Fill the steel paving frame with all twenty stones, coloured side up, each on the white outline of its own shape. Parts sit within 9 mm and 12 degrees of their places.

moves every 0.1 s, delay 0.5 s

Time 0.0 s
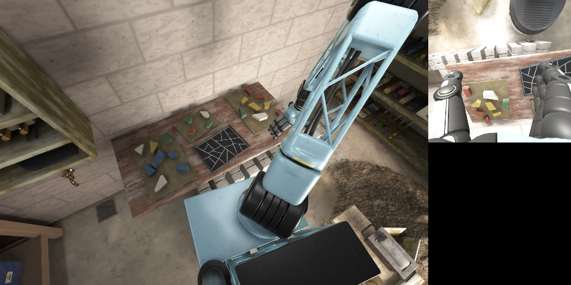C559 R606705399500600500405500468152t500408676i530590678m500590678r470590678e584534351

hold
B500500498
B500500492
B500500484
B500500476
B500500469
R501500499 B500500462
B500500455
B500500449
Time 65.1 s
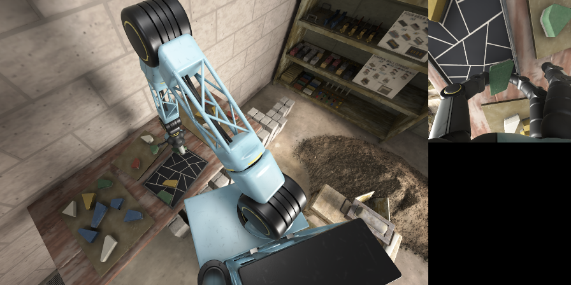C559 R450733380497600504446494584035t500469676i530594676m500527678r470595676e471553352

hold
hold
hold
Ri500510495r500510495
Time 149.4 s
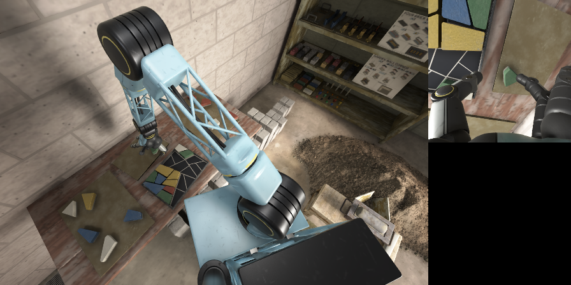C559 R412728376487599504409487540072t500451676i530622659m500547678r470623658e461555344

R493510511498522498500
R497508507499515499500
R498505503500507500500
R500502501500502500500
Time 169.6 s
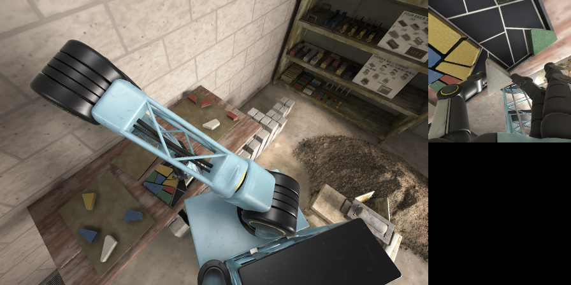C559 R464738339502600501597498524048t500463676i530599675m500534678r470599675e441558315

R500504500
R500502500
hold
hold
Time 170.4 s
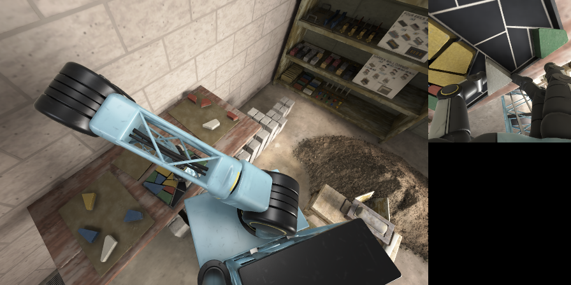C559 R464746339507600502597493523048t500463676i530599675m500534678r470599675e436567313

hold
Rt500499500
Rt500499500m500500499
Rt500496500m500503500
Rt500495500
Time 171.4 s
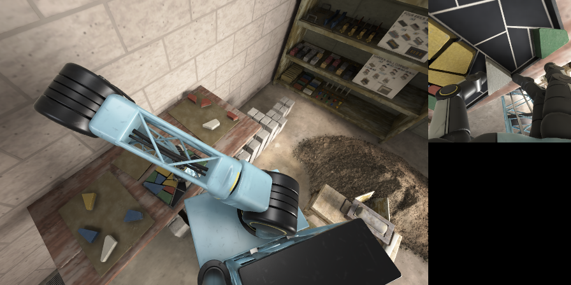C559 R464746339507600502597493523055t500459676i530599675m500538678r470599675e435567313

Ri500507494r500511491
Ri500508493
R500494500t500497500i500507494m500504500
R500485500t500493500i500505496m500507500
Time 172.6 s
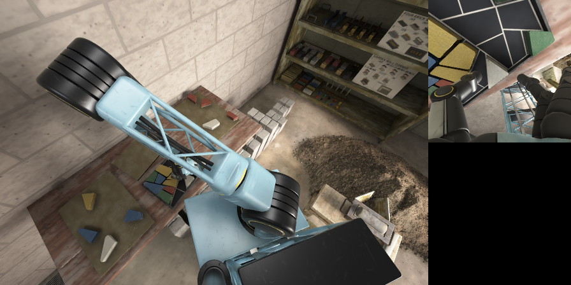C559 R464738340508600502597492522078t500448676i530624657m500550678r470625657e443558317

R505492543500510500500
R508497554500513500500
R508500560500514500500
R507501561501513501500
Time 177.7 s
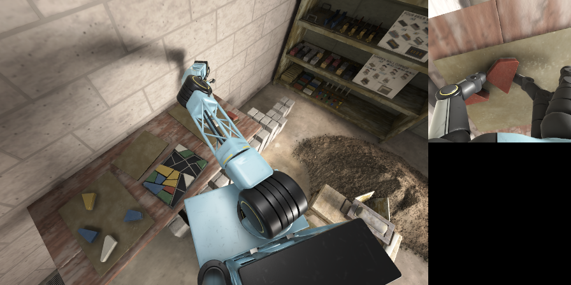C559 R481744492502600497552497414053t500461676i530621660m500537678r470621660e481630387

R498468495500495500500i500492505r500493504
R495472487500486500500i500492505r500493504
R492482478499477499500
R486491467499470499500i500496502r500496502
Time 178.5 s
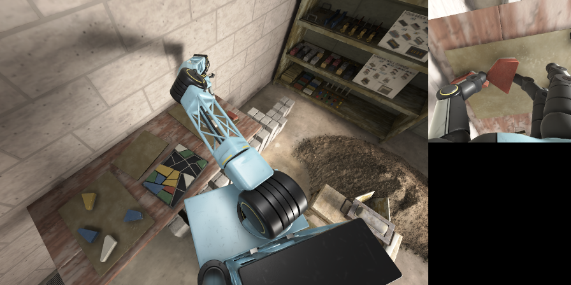C559 R480732489501600498560498420052t500461676i530601674m500537678r470603673e475619384

R483498455499463499500e484469477
R482498456499463499500e487469477
R482498456499463499500i500499500r500499500e491468478
R482499456499464500500e494470480
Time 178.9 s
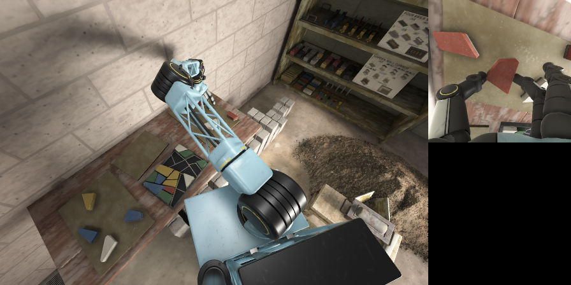C559 R474730473503600499591497459052t500461676i530597676m500537678r470598675e463605373

R483499456499464500500
R483499456499463499500
R482498456499463499500
R482498456499464500500
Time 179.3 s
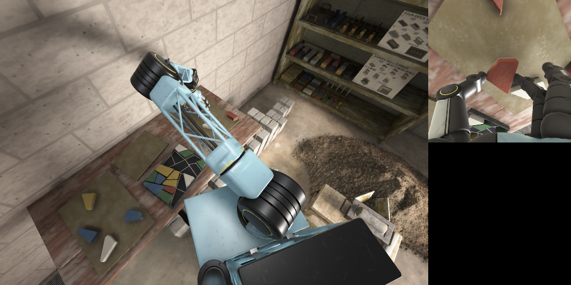C559 R466730454503600501599497513052t500461676i530596676m500537678r470596676e455591362

R483499456499464500500
R483499456499463500500
R482499456499463500500e505479489
R482498457499464500500
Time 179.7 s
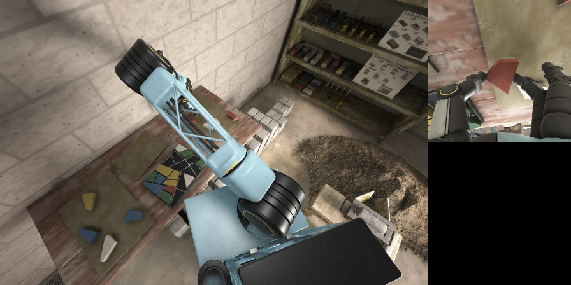C559 R459730435503600503577496564052t500461676i530595676m500537678r470595676e454577354

R483499456499464500500
R483499457499464500500
R483499457499464500500
R482500456499464500500
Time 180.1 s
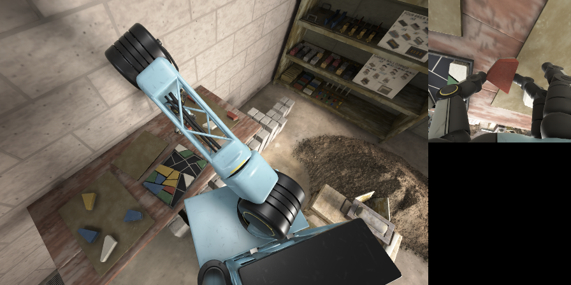C559 R452730418502600504538496592052t500461676i530595676m500537678r470595676e457566349

R482501456499464501500
R484503459499464501500
R486506463500466500500
R488508471500472500500
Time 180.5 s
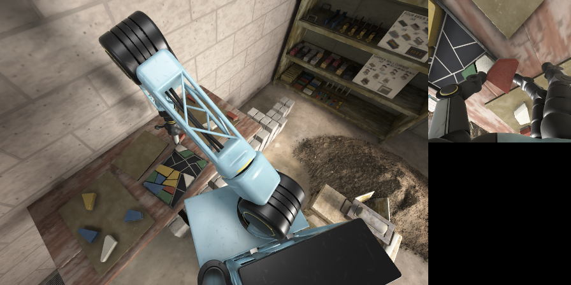C559 R443730397499600504477496597052t500461676i530595676m500537678r470595676e459558345

R491508478499480500500
R495506488499488500500
R499503495499495500500
hold
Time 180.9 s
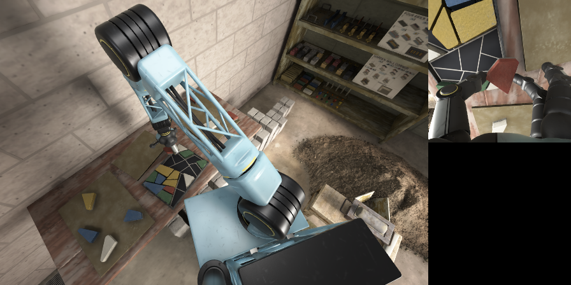C559 R436731378497600503429496570052t500461676i530595676m500537678r470595676e460554342

R500499500500500501500
hold
hold
hold
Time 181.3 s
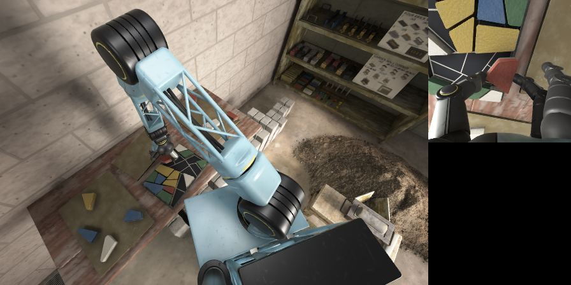C559 R432735368497600502410497544052t500461676i530595676m500537678r470595676e458556341

R501501500499500502500
R501503500498499503500
R501505500498499503500
R500507500499500502500
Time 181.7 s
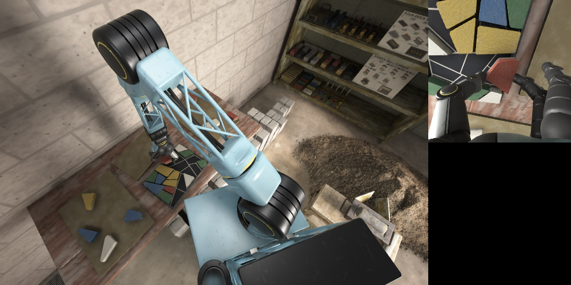C559 R432735368497600501410496542052t500461676i530595676m500537678r470595676e458556342

R500510499500500502500
R501512499502500502500
R502513500503500502500
R500512499503500502500
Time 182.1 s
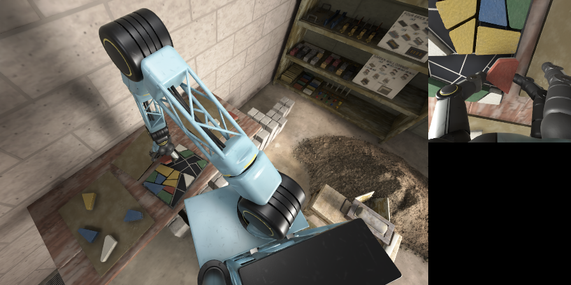C559 R432736368494600500409495542052t500461676i530595676m500537678r470595676e461557346

R500510499502500501500
R501507499502500501500
R501503500
R501501499
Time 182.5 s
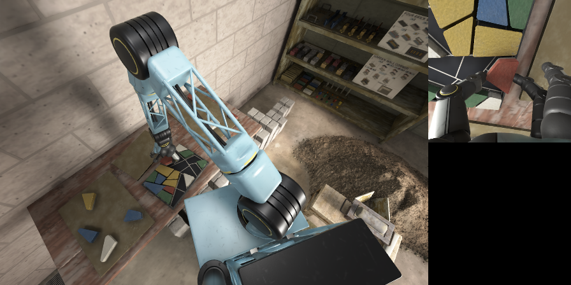C559 R432741368492600500409492542052t500461676i530595676m500537678r470595676e462560350

hold
hold
R500500500t500512497m500481495
Rt500504499m500493499
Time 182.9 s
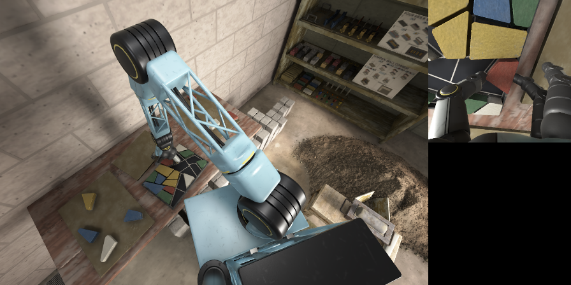C559 R432745368490599504410489541052t500461676i530595676m500537678r470595676e460564351

Rt500499500m500501500
hold
Rt500499500
Rt500499500m500500499
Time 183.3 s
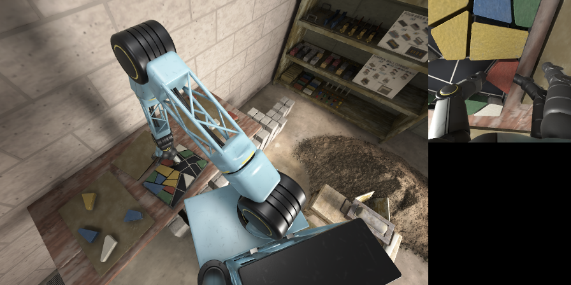C559 R432746368490599504410489541052t500461676i530595676m500537678r470595676e460565351

Rt500496500m500502500
Rt500495500m500503500
Rt500497500m500502500
Ri500509496r500509496
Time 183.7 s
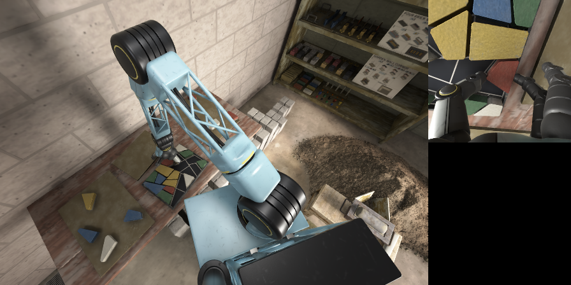C559 R432746368490599504410489541056t500460676i530595676m500539678r470595676e460565351

Ri500519490r500516491
Ri500520488r500517490
Ri500516489r500516490
Ri500512491r500512492
Ri500508493r500510492
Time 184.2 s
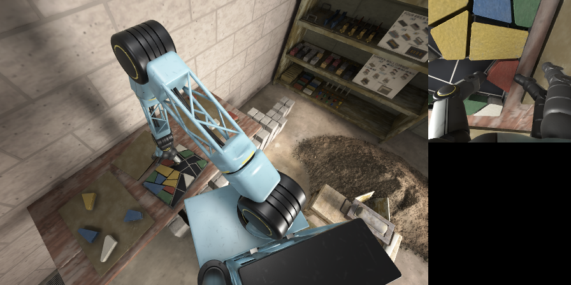C559 R432746368489599504410489541062t500456676i530595676m500542678r470595676e460565352

R500498500t500498500i500505496m500501500r500507494
R500490500t500494500i500502498m500505500
R500481498500502500500t500491500i500504496m500508500
R497470493500508500500t500489500i500503497m500511500
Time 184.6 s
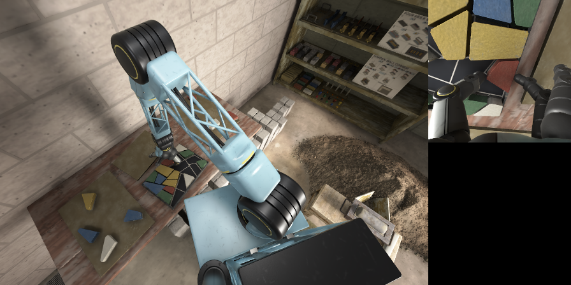C559 R432746368489599504410489541063t500456675i530615664m500542678r470613666e460565352

R493465486500514499500t500488500i500503497m500511500
R489471477500521499500t500488500i500504496m500512500
R485482469499526499500t500488500m500511500
R485490465499528498500t500489500m500510500e475492450
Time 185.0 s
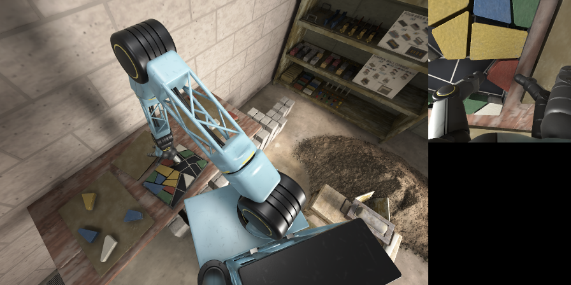C559 R432745368489599504410489541064t500456675i530622660m500543678r470623658e460563351

R483495465499529498500t500493500i500503497
R483498463499530499500
R483500462500529499500i500503497
R484501463500528499500
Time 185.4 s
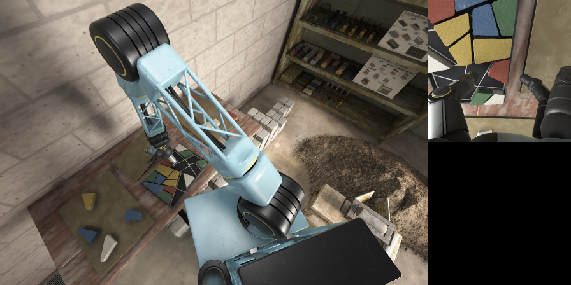C559 R430732363490599506417489555088t500443676i530622660m500555678r470624657e459552337

R483500464499528500500
R483500464499528500500i500503497
R483500463499529500500
R483500461499530500500
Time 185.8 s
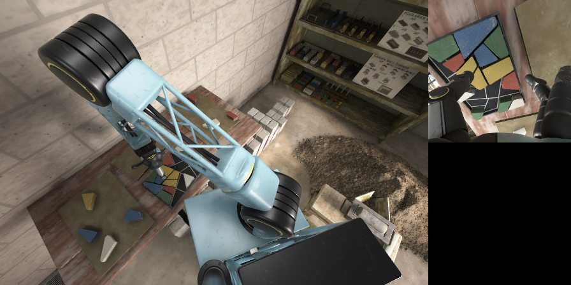C559 R422729346495600507452491587111t500432676i530621660m500566678r470624657e449550317

R482500461499530500500i500503497
R481500460499531500500
R481500457499534501500i500503497
R479501455499535501500i500503497
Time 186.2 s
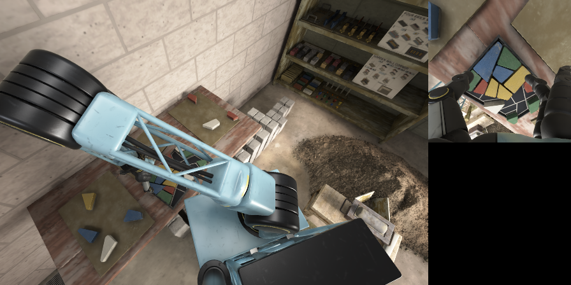C559 R415729330499600507493493600111t500432676i530621661m500567678r470624657e440552294

R480504455499536501500i500503497
R481507457499536502500i500503497
R484508464500531502500
R488508473500525502500
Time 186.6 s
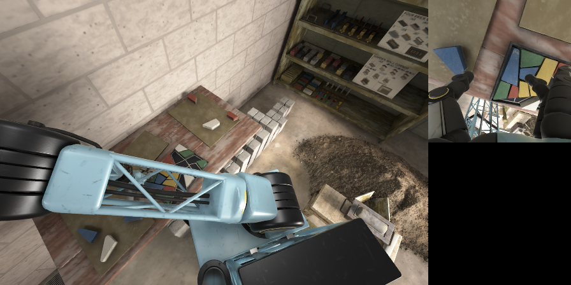C559 R409729315501600505533495594111t500432676i530619662m500567678r470624657e436556269

R493508484499516501500
R496505493499508501500i500506495
hold
R500501499500500500500
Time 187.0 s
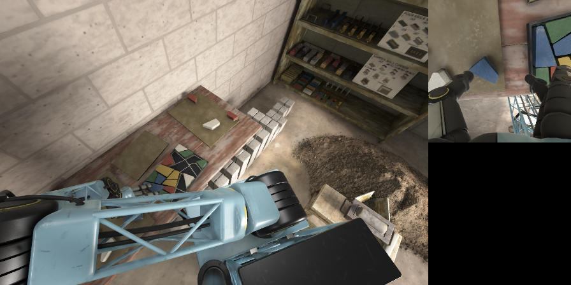C559 R399730293502600501581497559111t500432676i530616664m500567678r470624657e436563246

R501500500i500505496
Ri500505496
Ri500505496
Ri500504496
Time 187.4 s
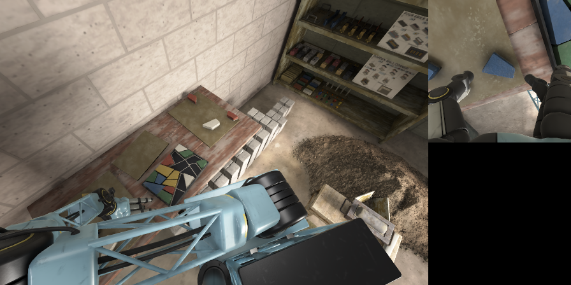C559 R395733286501600501593499536112t500432676i530616665m500567678r470624657e436568238

R500500500
hold
R500501500t500501500m500499500
R501505499t500505500m500496500
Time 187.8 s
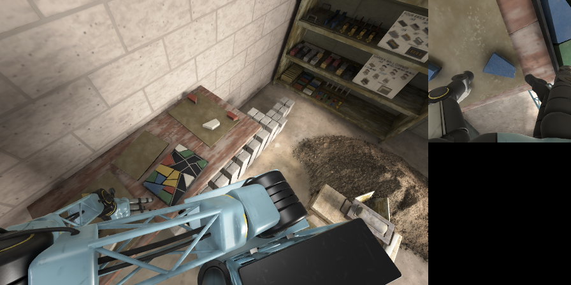C559 R395734285501600501594499535112t500432676i530621661m500567678r470624657e437568238

R501511498
R500516499m500496500
R500519499m500496500
R501517500t500502500m500496500e493513501
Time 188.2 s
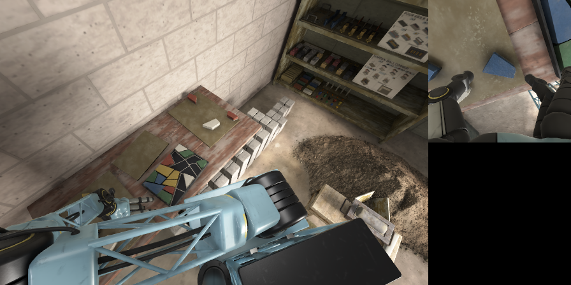C559 R395734285501600501594499535112t500432676i530624657m500567678r470624657e436568238

R501512500t500502500m500496500
R500506499t500503500m500496500
R500503500t500504500m500495500
Rm500495500
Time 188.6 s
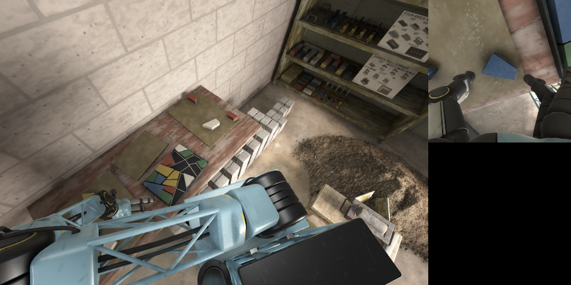C559 R395738284501600501594499535104t500436676i530625657m500563678r470624657e434571239

Rt500503500m500495500
Rt500503500m500495500
Rt500503500m500495500
Rt500504500m500501500
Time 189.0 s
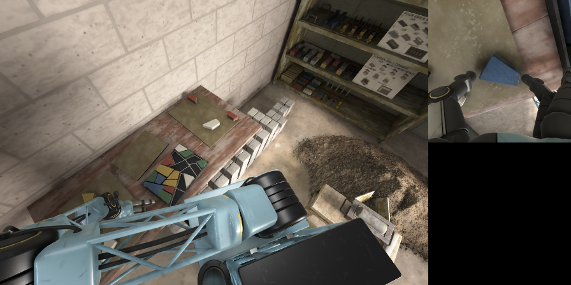C559 R395744284501600501594499535098t500437676i530625657m500559678r470624657e432575239

Rt500504500m500501500
Rt500501500m500495499
R501500500t500507500i500495504m500485499r500495504
Rt500513500i500493506m500476497r500493506
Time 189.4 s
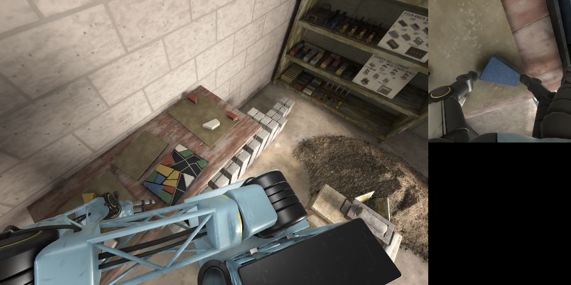C559 R395744284501600501594499535089t500441676i530625657m500553678r470624657e432575240

Rt500516499i500492506m500475496r500492506
Rt500519499i500492506m500474496r500492506
Ri500492506r500492506
R500499500i500492505r500492505
R500493500i500492505r500492505
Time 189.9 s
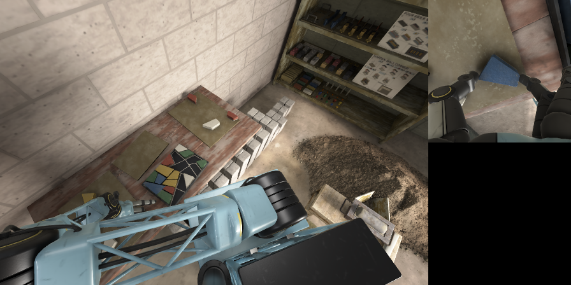C559 R395744284501600501594499535085t500443676i530623658m500551678r470623658e432575240

R500484500500499500500i500492505r500492505
R501475501500498500500i500492505r500492505
R503469504500496500500i500492504r500492504
R508474514500488500500i500491504r500492504
